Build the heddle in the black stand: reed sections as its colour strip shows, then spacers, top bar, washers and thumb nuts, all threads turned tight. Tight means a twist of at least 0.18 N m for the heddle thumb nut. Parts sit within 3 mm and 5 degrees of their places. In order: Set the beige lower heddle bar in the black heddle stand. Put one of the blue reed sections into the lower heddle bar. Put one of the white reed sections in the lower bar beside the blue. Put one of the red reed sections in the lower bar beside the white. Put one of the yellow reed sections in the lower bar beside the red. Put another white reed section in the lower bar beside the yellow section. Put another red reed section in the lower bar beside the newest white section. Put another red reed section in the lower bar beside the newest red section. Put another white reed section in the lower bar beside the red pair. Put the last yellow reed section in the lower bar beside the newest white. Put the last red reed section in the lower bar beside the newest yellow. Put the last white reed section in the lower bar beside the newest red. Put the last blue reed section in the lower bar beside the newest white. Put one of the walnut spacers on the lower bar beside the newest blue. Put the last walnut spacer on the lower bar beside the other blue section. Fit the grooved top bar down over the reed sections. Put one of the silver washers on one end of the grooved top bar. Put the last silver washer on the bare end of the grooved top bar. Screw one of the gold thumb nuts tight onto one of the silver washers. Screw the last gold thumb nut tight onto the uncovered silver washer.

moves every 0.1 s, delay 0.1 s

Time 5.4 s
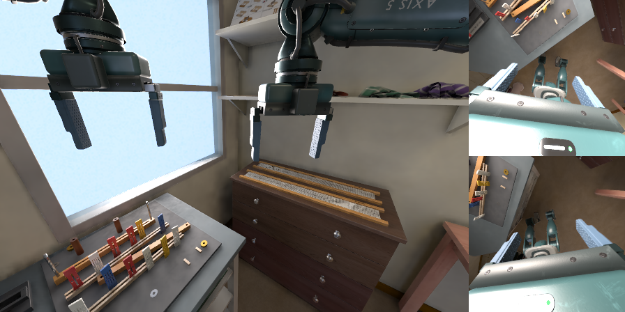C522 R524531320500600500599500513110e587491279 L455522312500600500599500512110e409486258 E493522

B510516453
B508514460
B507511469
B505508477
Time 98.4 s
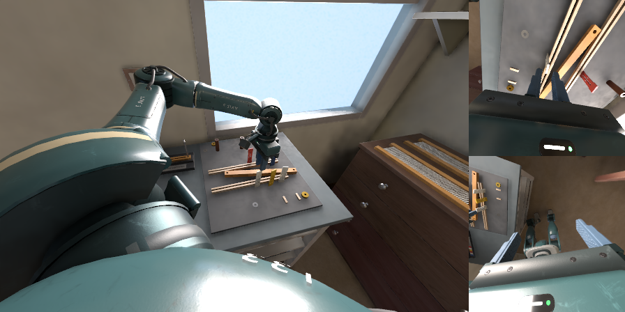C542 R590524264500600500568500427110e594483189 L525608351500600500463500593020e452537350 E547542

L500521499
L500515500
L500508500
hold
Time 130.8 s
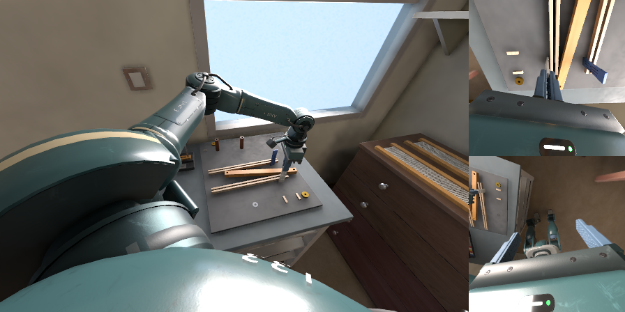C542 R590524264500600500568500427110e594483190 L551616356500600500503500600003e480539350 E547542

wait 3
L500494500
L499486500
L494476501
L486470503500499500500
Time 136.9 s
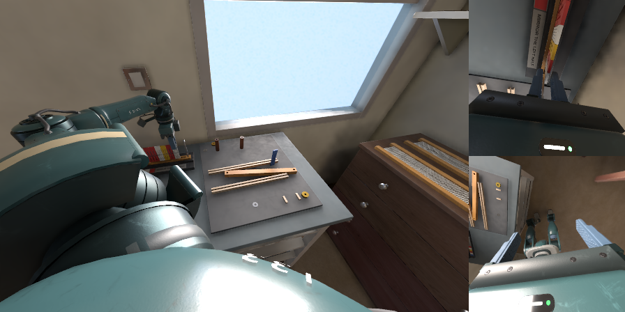C542 R590524264500600500568500427110e594483190 L433611387500600500480500598016e402551319 E547542

L501487500
L504477500
L511472499500499500504
L524477499
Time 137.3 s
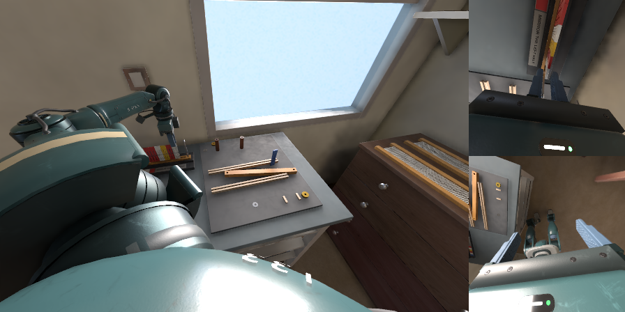C542 R590524264500600500568500427110e594483190 L435604387500600500479500598016e402550319 E547542

L537485499500499500500e510495514
L547494499500498500500e515492520
L552498498500497500500e518489522
L554500497
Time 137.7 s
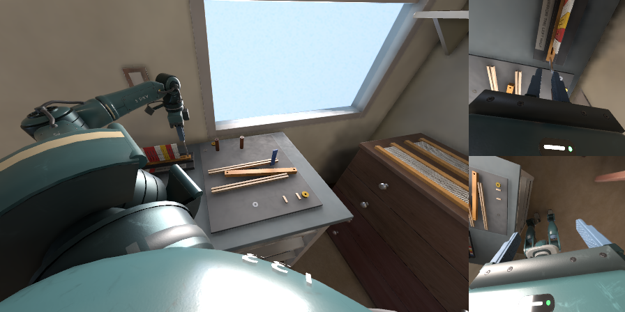C542 R590523264500600500568500427110e594483190 L451599386500600500477500597020e408546326 E547542

L554500498500498500500
L554501498500497500500
L554500498500497500500
L553500498500498499500
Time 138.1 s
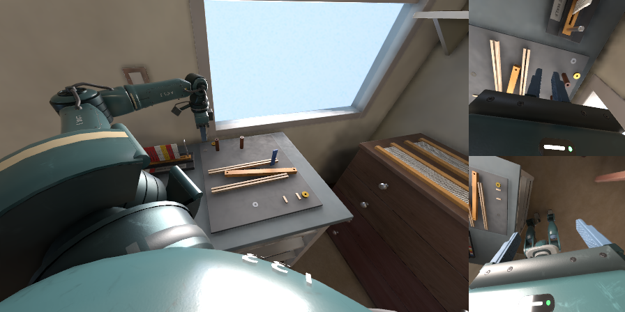C542 R590524264500600500568500427110e594483190 L475599385499600500473500596020e420540337 E547542

L553500498500498499500
L554500498500498499500e541484521
L554500498500497500500
L554499499
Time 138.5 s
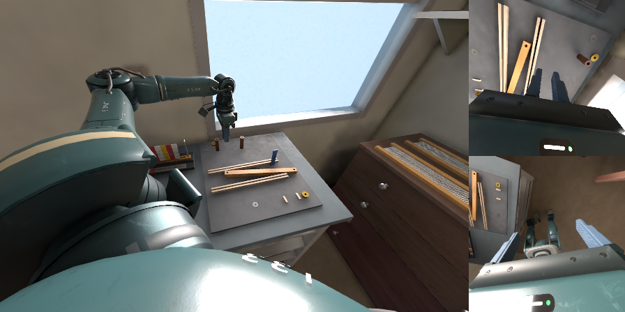C542 R590524264500600500568500427110e594483189 L497599384500600500470500595020e437533346 E547542

L554501498501498500500
L554500498501497499500
L553500498500497499500
L554500498500497499500
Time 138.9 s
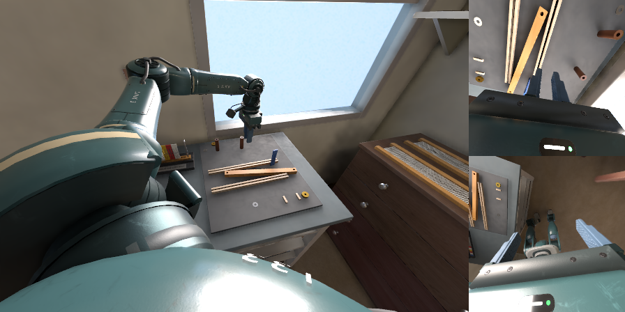C542 R590524264500600500568500427110e594483189 L521599383500600500466500594020e457531350 E547542

L553501498500497500500
L547504498
L540508498501499500500
L524512499
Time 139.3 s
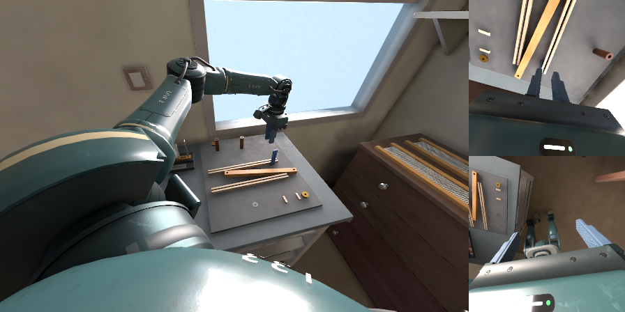C542 R590524264500600500568500427110e594483190 L542600382499600499463500593020e477533350 E547542

L511512500
L503508501500500499500
hold
hold
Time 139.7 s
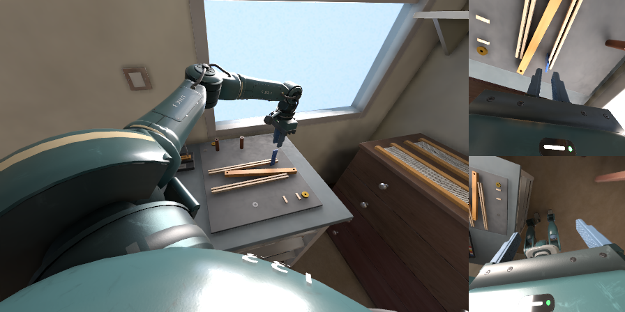C542 R590524264500600500568500427110e594483189 L547604382500600500463500593020e480535350 E547542

hold
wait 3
L500505500
L500512500e504502500
L499519500
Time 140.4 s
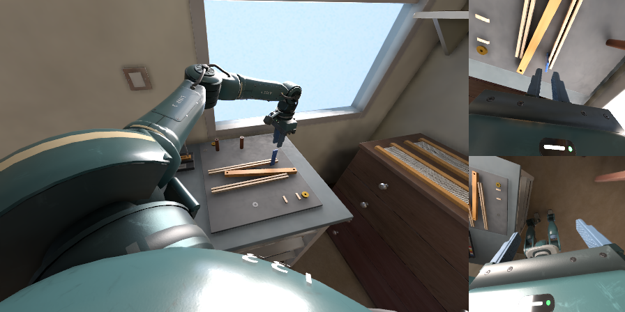C542 R590524264500600500568500427110e594483190 L547606382500600500463500593020e481535350 E547542

L500523500
L500521499
L500515500
L500508500
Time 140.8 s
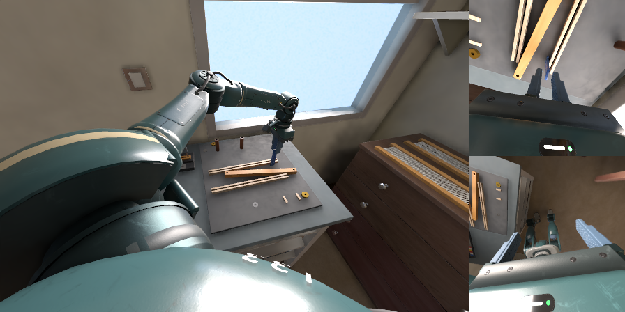C542 R590524264500600500568500427110e594483189 L547615382500600500463500593020e482539350 E547542

hold
hold
L500499500500500500480
hold
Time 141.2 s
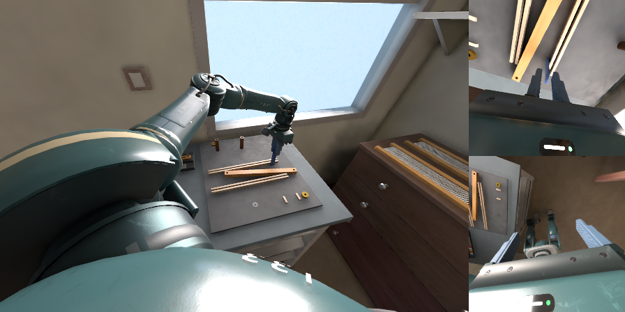C542 R590524264500600500568500427110e594483189 L547616382500600500463500593020e482539350 E547542

hold
hold
hold
hold
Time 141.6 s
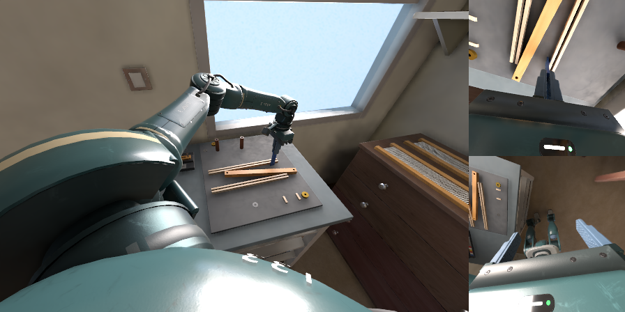C542 R590524264500600500568500427110e594483189 L547616382500600500463500593003e482539350 E547542

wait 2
L500494500
L499487500
L494476501
L486470501
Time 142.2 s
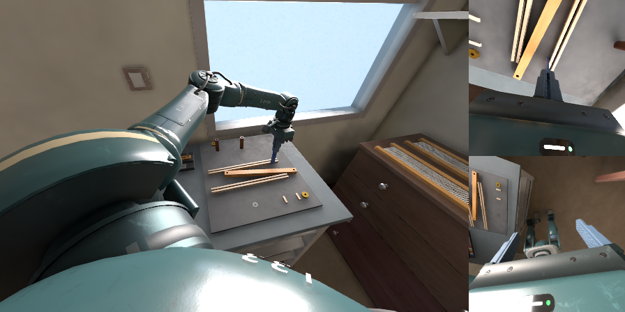C542 R590524264500600500568500427110e594483189 L546610382500600500463500593003e480537350 E547542

L473472502500501500500
L460477502500502500500
L451482502499503500500
L449485502499503501500
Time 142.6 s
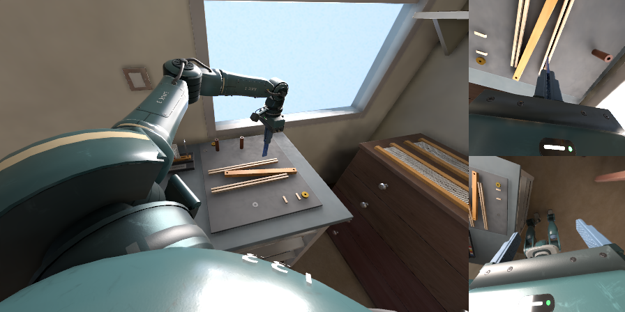C542 R590524264499600500568500427110e594483189 L530600383501600500465500594003e463531351 E547542

L448486503
L448486503500502501500
L449486503500503500500
L449486503499503500500
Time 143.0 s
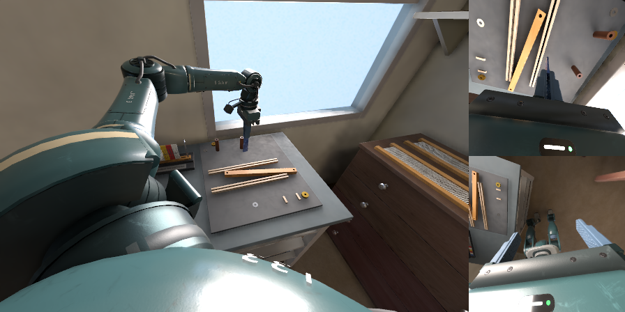C542 R590524264499600500568500427110e594483189 L508594384500600501469499595003e442532347 E547542

L449486503499502500500
L449486503500502501500
L450486503500503501500
L449486503
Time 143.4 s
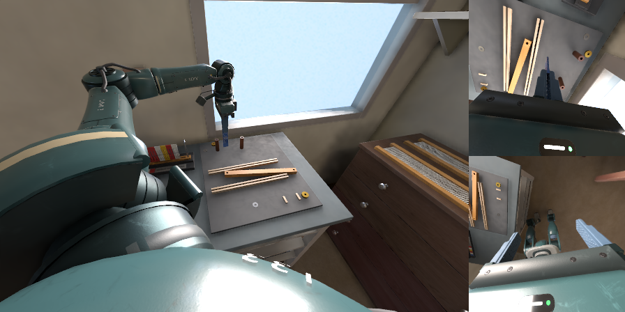C542 R590524264499600500568500427110e594483189 L486588386500600501472500596003e425536341 E547542

L449486503499502500500
L449486503499503500500
L448486503500503500500
L449488502500502501500e481516482
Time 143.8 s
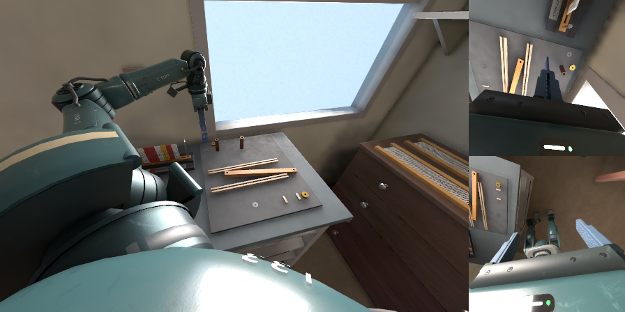C542 R590524264499600500568500427110e594483189 L464582387501600500476500597003e414542332 E547542

L449491503500503501500e485517484
L453496503500503501500
L462508502
L472521501
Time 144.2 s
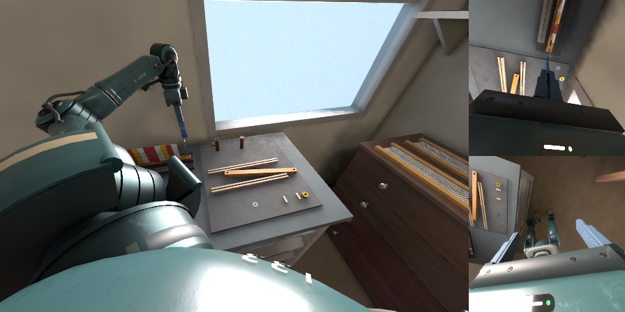C542 R590524264500600500568500427110e594483190 L444580388500600500479500598003e408548326 E547542

L485535501
L494545501500500500500
L499545500e496506494
L500538500e499506498
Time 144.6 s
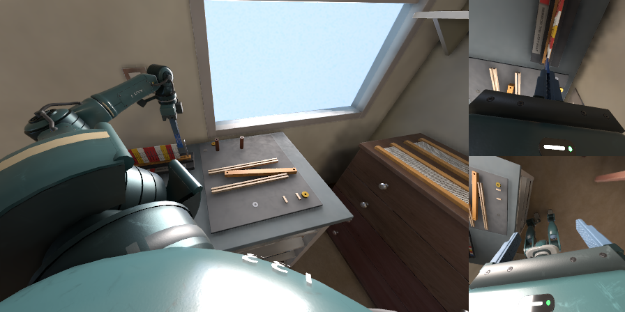C542 R590524264500600500568500427110e594483189 L440597388500600500479500598003e405550322 E547542

L501527500
L500517500
L500508500
L500502500
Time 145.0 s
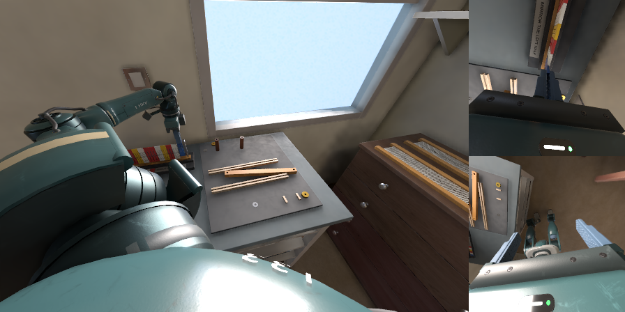C542 R590524264500600500568500427110e594483190 L440606388500600500479500598003e405551322 E547542

hold
hold
hold
hold
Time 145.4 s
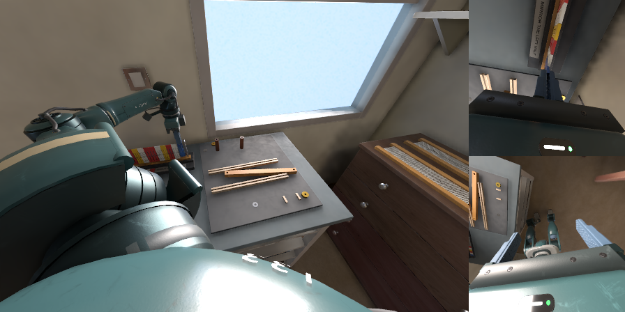C542 R590524264500600500568500427110e594483190 L440606388500600500479500598003e405551322 E547542

hold
hold
hold
hold
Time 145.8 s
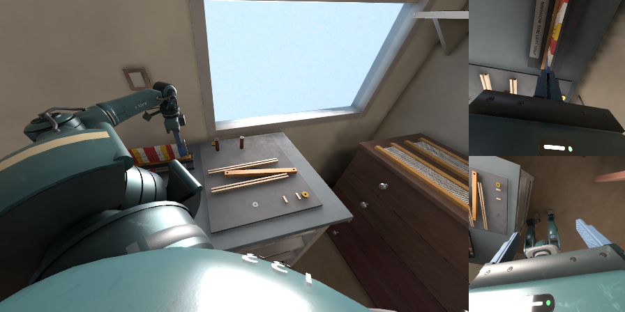C542 R590524264500600500568500427110e594483190 L440606388500600500479500598003e405551322 E547542

hold
L500501500
L499503500
L498505500
L499506500
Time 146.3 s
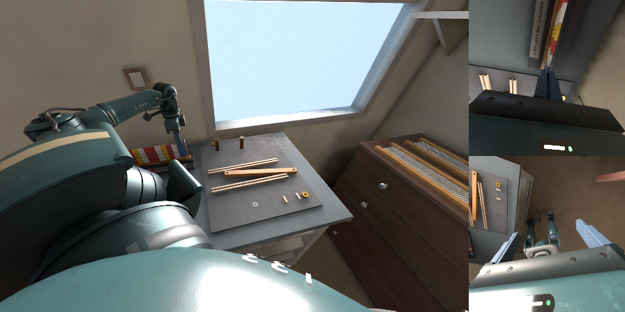C542 R590524264500600500568500427110e594483190 L440607388500600500479500598003e404551322 E547542

L499506499
L500506499
L500506500
L500506500
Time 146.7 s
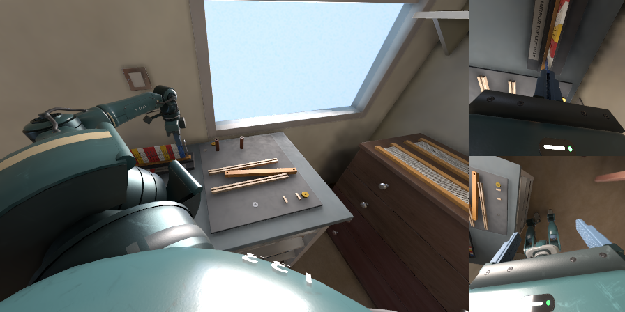C542 R590524264500600500568500427110e594483190 L439610388500600500479500598003e404551322 E547542

L500505500
L500504500
L500502500
hold
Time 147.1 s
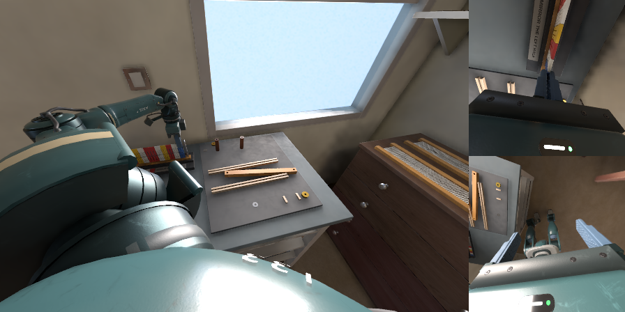C542 R590524264500600500568500427110e594483190 L439611388500600500479500598003e404551322 E547542

hold
L500501500500500500513
hold
hold
